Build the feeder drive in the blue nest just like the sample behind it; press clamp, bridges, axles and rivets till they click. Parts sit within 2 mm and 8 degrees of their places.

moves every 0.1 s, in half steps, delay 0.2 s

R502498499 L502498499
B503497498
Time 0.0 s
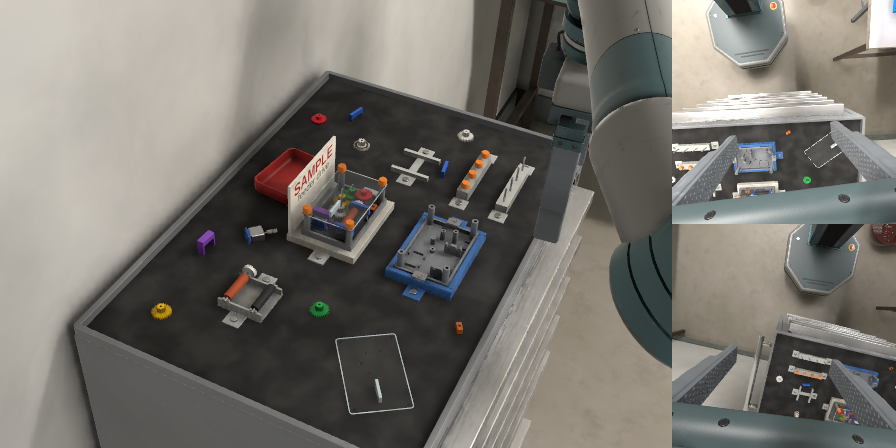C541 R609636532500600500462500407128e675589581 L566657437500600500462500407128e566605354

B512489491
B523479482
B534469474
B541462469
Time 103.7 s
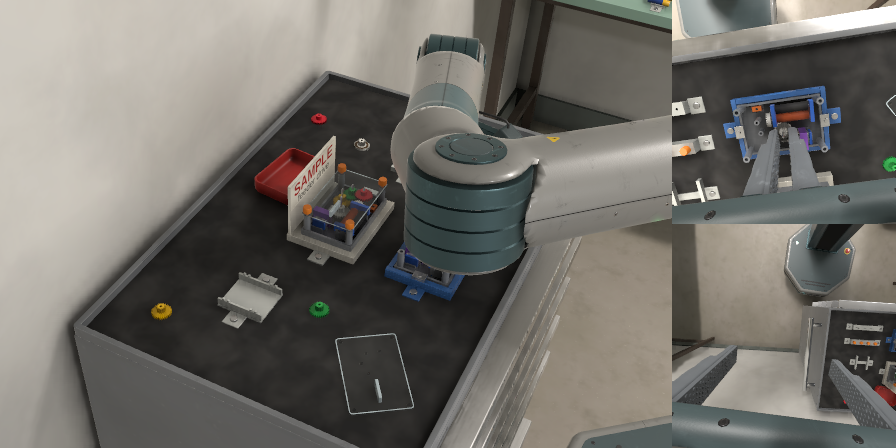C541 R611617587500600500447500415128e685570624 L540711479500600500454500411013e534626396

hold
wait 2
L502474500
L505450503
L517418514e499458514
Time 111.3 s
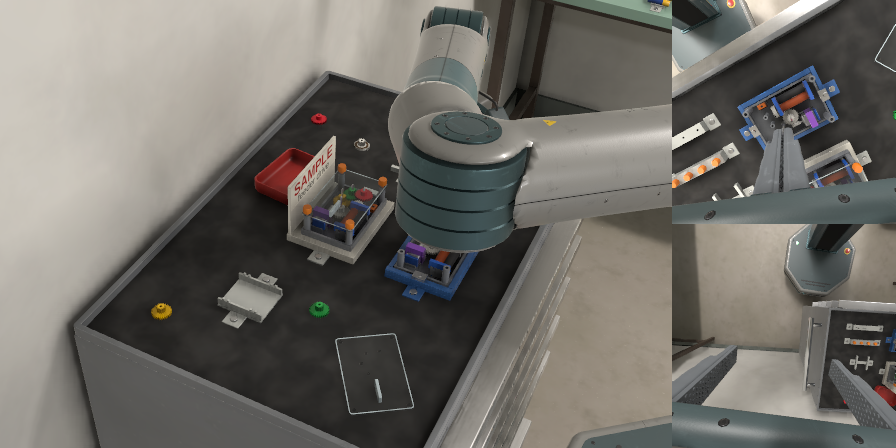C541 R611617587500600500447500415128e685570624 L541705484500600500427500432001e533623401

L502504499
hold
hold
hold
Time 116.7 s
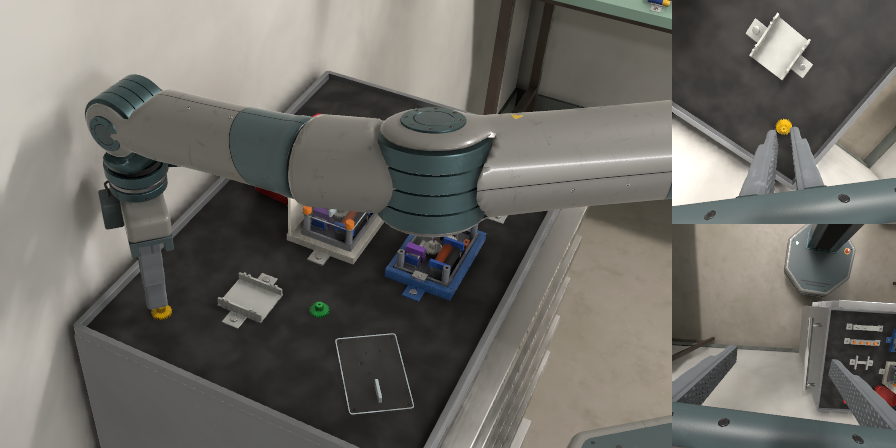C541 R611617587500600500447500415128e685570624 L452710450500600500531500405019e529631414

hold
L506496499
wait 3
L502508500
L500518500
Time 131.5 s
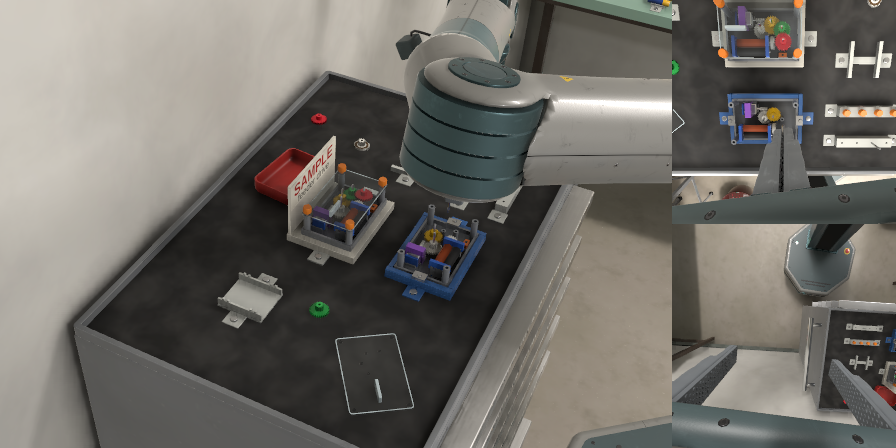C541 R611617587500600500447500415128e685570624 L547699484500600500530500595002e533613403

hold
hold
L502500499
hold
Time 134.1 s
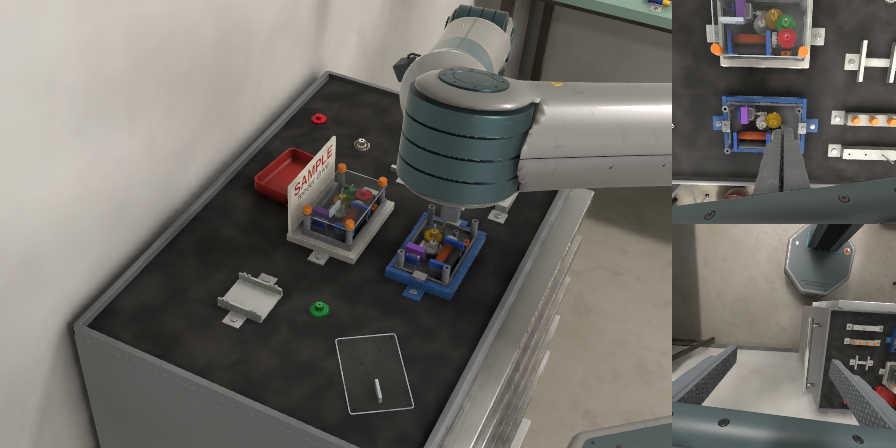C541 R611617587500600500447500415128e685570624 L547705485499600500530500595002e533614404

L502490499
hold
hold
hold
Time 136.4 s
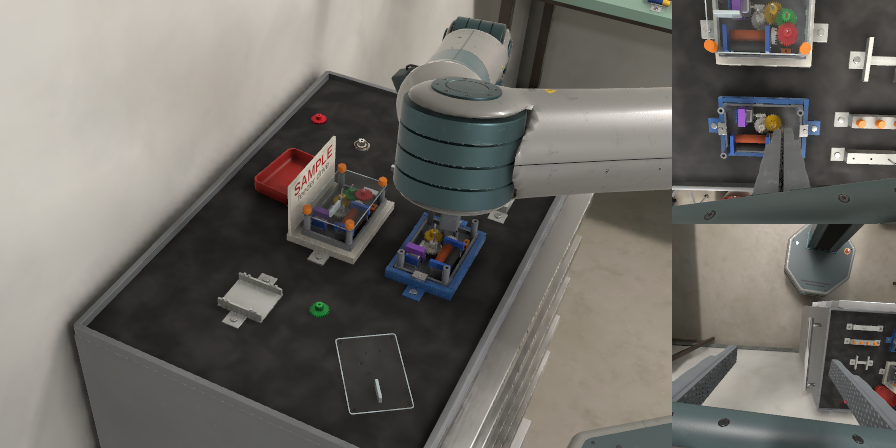C541 R611616587500600500447500415128e685570624 L547709485499600500530500595002e532617405

hold
hold
hold
L503510497
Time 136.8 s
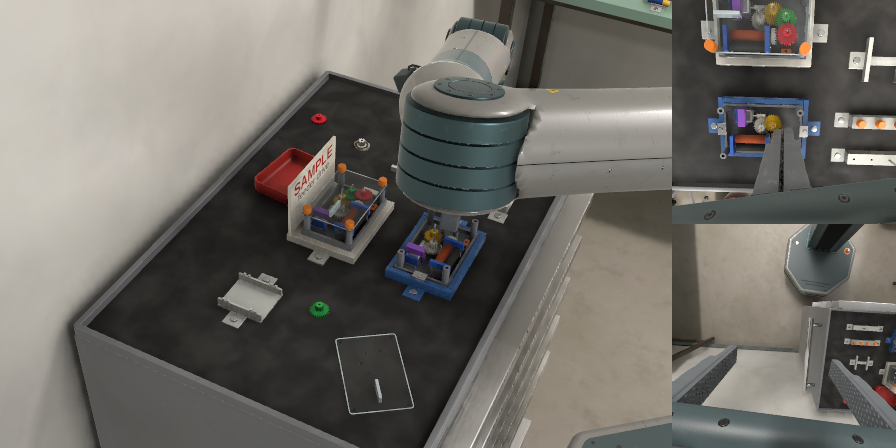C541 R611617587500600500447500415128e684570624 L547709485499600500530500596002e532617405

L503502497
L502498499
L504494499
hold
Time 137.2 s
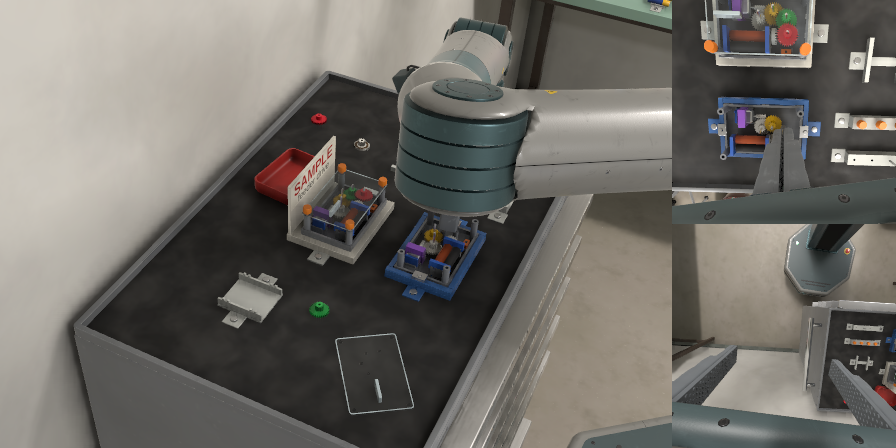C541 R611617587500600500447500415128e685570624 L547709485499600500530500595002e532617404

L504494499
hold
hold
hold
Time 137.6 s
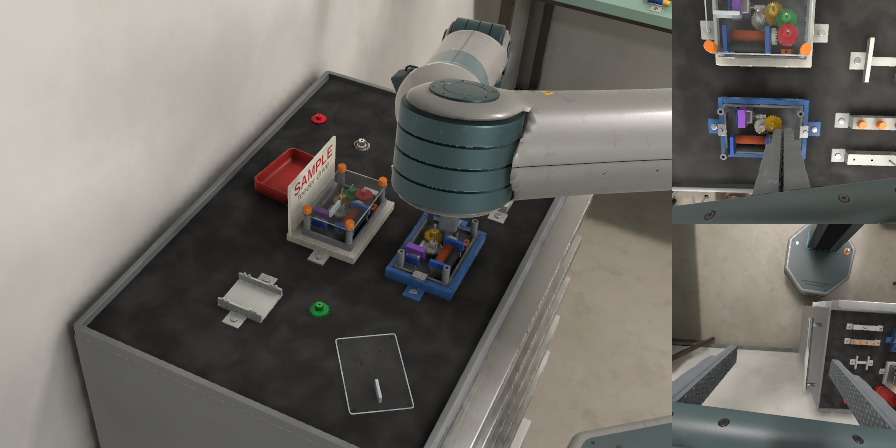C541 R610617587500600500447500415128e685570624 L547709485499600500530500595002e532617404

L504494499500500500510
hold
hold
hold
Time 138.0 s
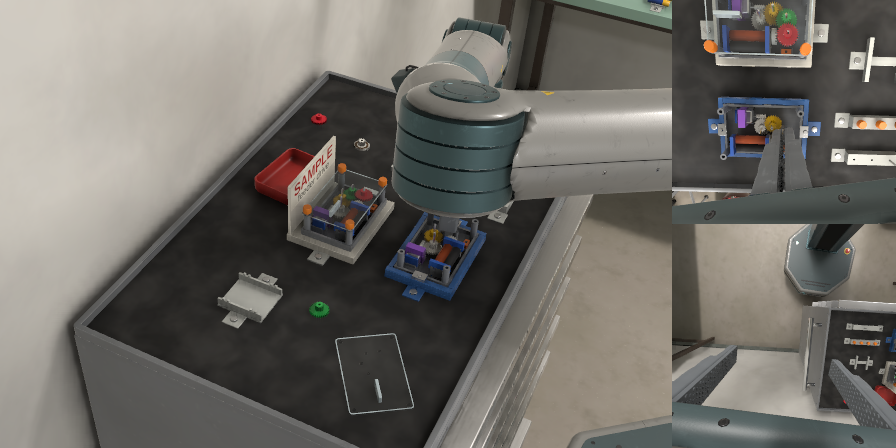C541 R611616587500600500447500415128e685570624 L547709485499600500530500595012e532617404

L500496498
L500474498
L493450494500506500507e508472485
L465438475500530500500e517472463
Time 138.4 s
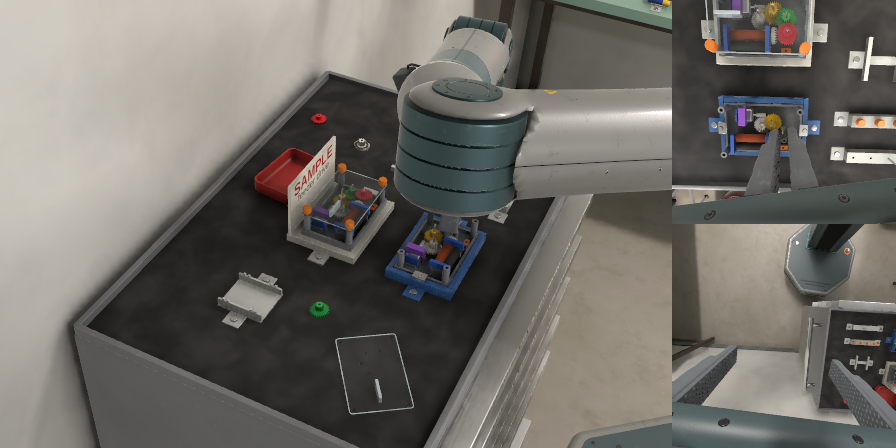C541 R611617587500600500447500415128e685570624 L547708484499600500530500595012e532617404

L432442450500556500500e526482434
L404462429500578500500e533500417
L388480417500590498500
L381494413498596500500
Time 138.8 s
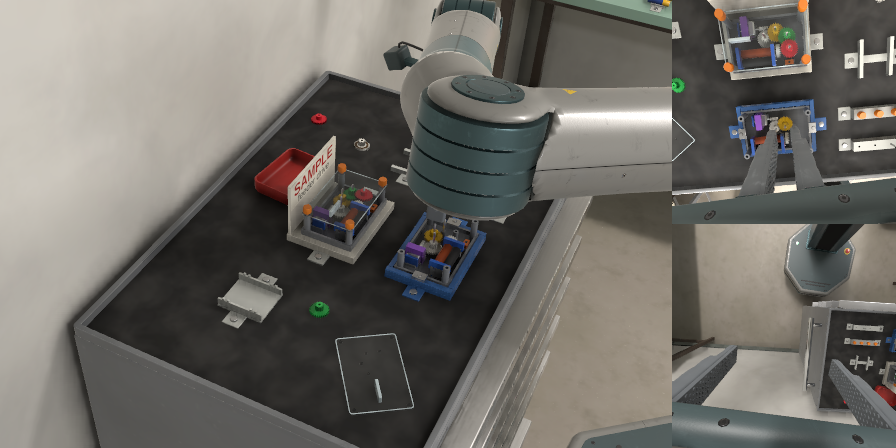C541 R611617587500600500447500415128e685570624 L539699479499600500551500586019e536613395

L379498413498600500500
L379502413500600502500
L381512413500600502500e517522463
L391526422500590502500e513516472
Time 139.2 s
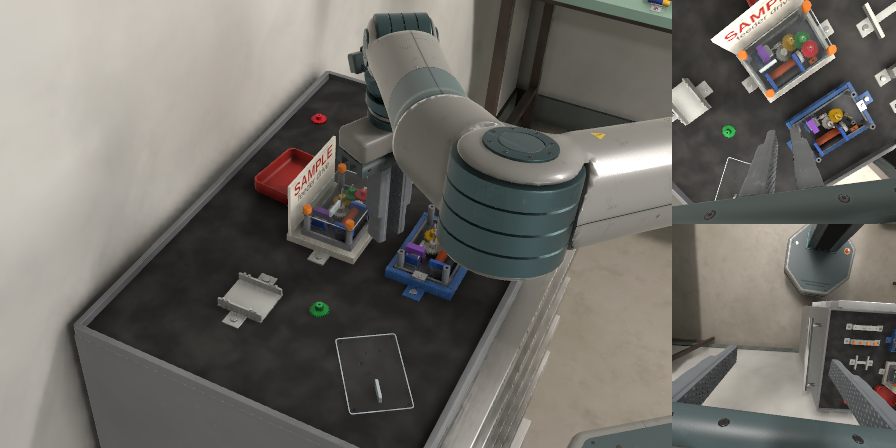C541 R610617587500600500447500415128e685570624 L519698465501600501588499547019e541617384

L422546442500566502500e502520492
L453558466500540502500
L481558485
L495544495
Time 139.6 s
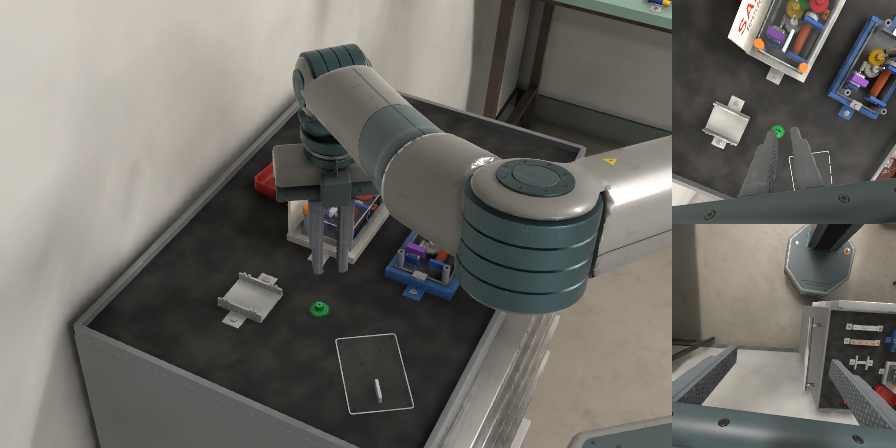C541 R611616587500600500447500415128e685570624 L504704454501600501600499508019e543621380

L500526500
L502510500500502502500
hold
hold
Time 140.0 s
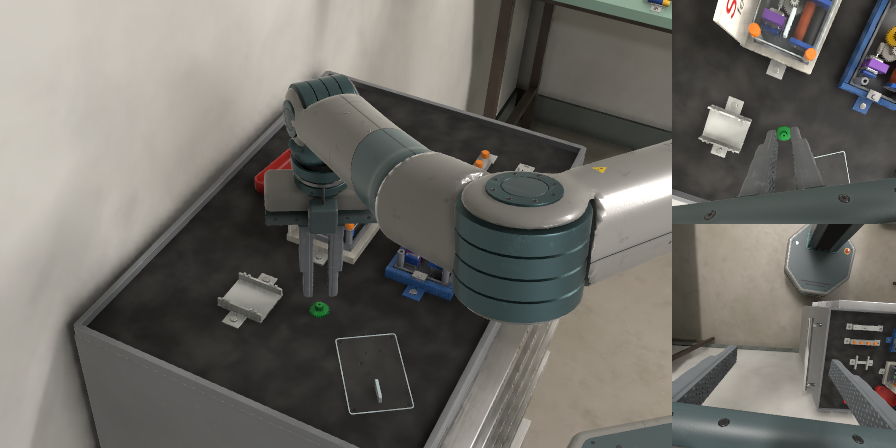C541 R611617587500600500447500415128e685570624 L503710454500600500600500505019e542623380

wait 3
L504498501
hold
hold
L502508500
L502518500
L502526500
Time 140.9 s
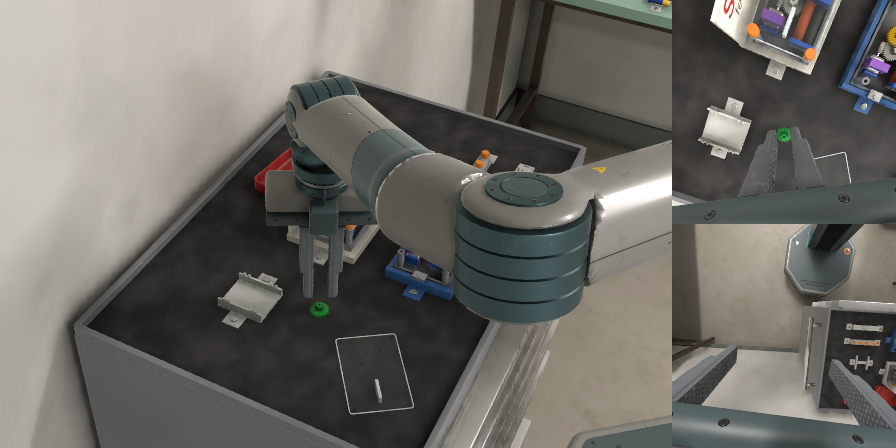C541 R611617587500600500447500415128e685570624 L503710454500600500600500505019e542623380

L502526500
L502520500
L502512500
hold
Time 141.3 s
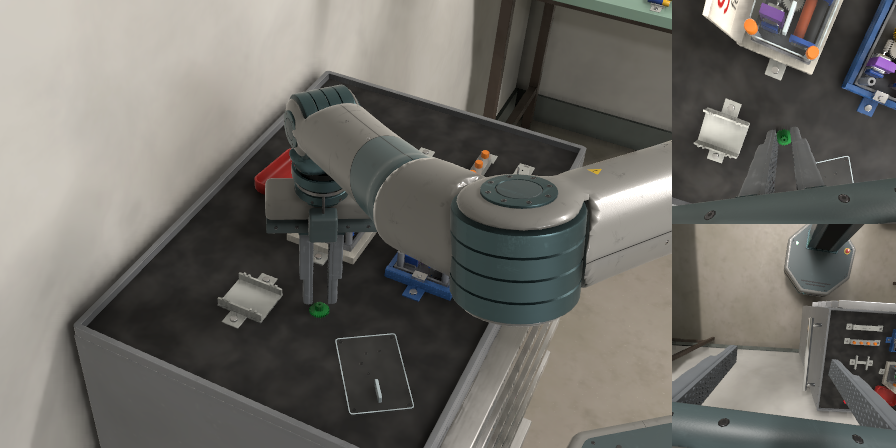C541 R611617587500600500447500415128e685570624 L503715454500600500600500505019e542624381

hold
hold
L502498500500500500496
hold
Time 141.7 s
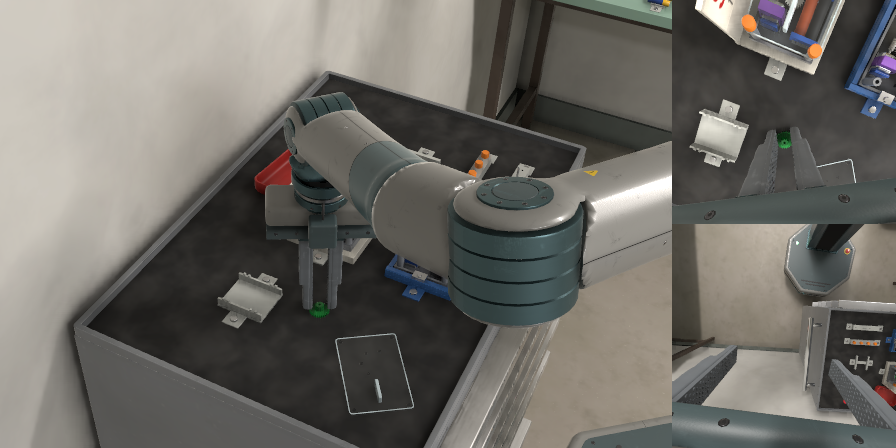C541 R611617587500600500447500415128e685570624 L503716454500600500600500505019e541625381

L502498500500500500496
hold
L504496499500500500497
hold
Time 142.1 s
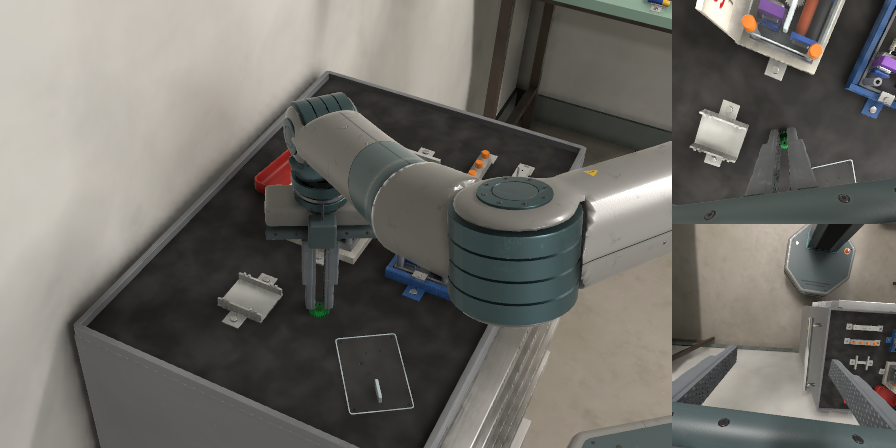C541 R611617587500600500447500415128e685570624 L503716454500600500600500505011e541625381

hold
L502498500
L502498500500500502497
L502498500500500502505
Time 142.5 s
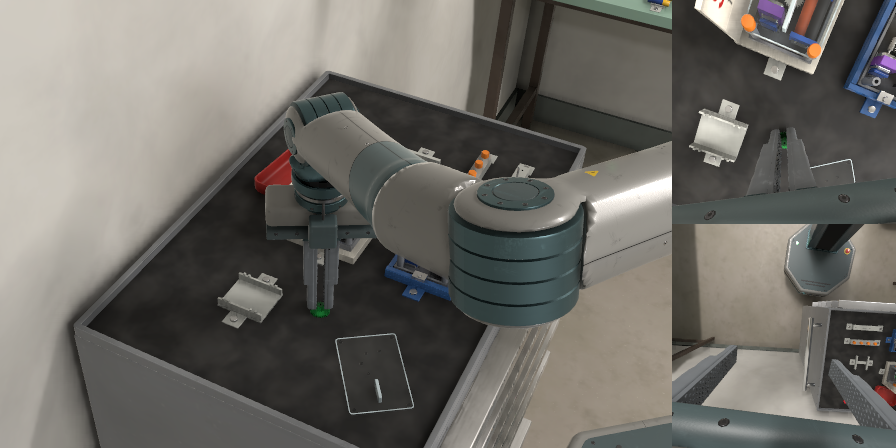C541 R611617587500600500447500415128e685570624 L503716454500600500600500505009e542625381

hold
hold
hold
hold
L502476500
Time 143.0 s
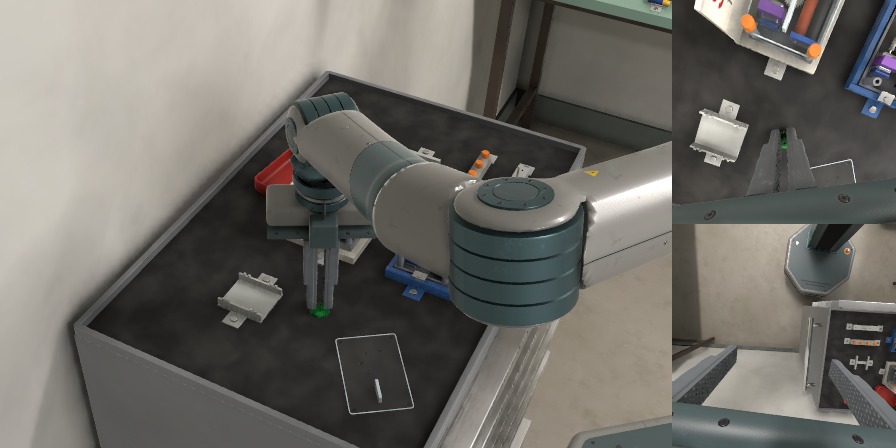C541 R611617587500600500447500415128e685570624 L503716454499600500600500505009e542625381

L504450501
L511414507500502500500e505468497
L523394514500508500500e504460501
L555404538500520498500
L586428562499534498500
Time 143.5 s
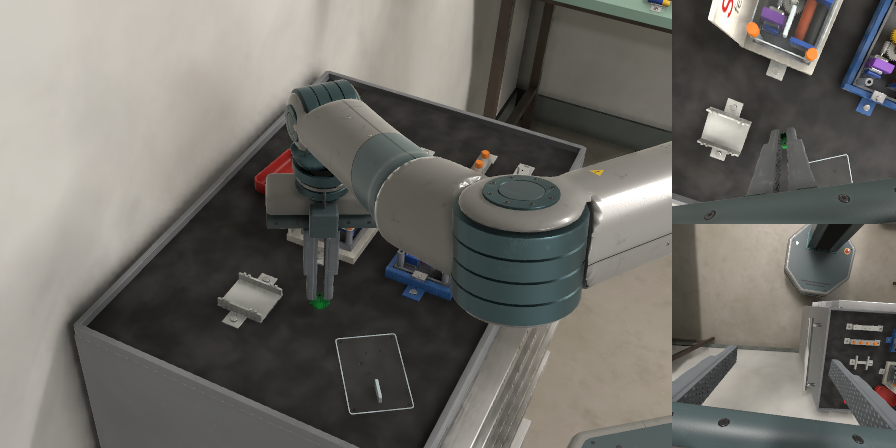C541 R610617587500600500447500415128e685570624 L504708454499600501600501504009e543621380

L613460583499544498500
L625480594498550500500e471476559
L631492596500552500500e468476571
L633496596500552498500e466476582
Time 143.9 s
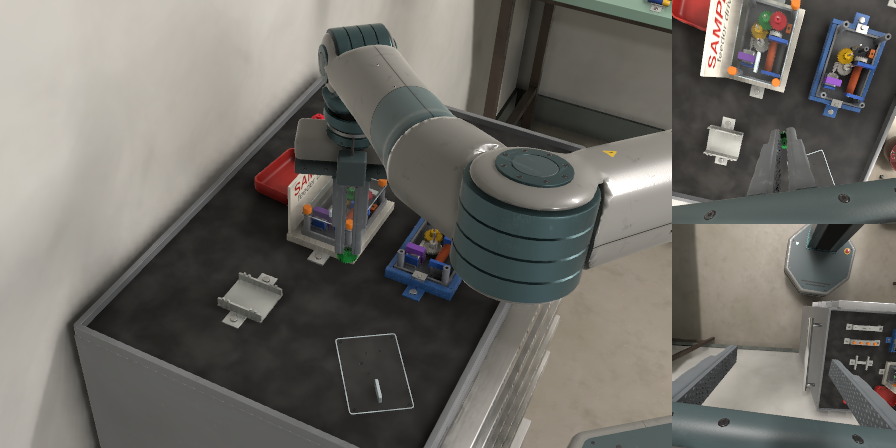C541 R611616587500600500447500415128e685570624 L516697464500600500599500486009e540617385

L628498591500550498500e465480586
L617502584500546498500e467482595
L591514565502536499500
L563526544502524499500
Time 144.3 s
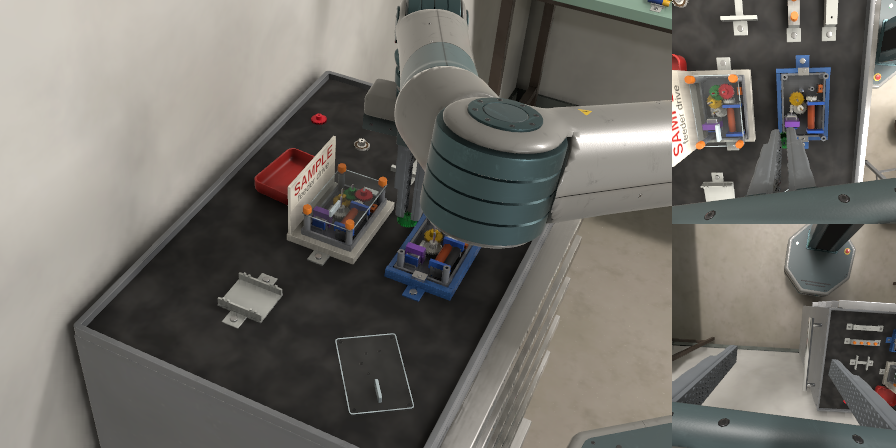C541 R611617587500600500447500415128e685570624 L537696479499600499591500459009e535613398

L536534523
L516534510
L506524501
hold
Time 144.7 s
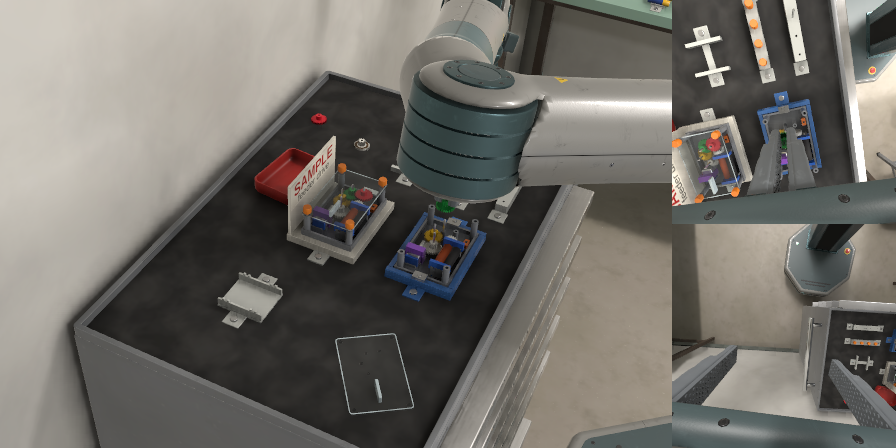C541 R611617587500600500447500415128e685570624 L547700487500600500585500447009e532614405

hold
hold
hold
hold
